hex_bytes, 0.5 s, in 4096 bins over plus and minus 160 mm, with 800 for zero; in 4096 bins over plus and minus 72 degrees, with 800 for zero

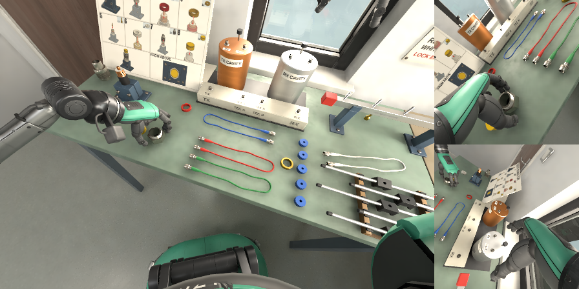R 292 137 438, -1 100 0, -82 -1 57, 96, tips 15 -12 123, 21 106 124, 4 106 125, -13 107 122, -28 104 102. L -164 401 282, 1 100 0, -69 0 -72, 59, tips 15 -10 124, 24 -84 125, 6 -84 125, -10 -40 66, -22 -39 60. Base. Camera 419, 4 84 53, 100 -4 0

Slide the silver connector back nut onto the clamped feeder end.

8008008008008008000008008008008008008008008008008008008008008008007FE7FF7F98008008007D17FE7C1800800842800800841800800800800800800800800800800
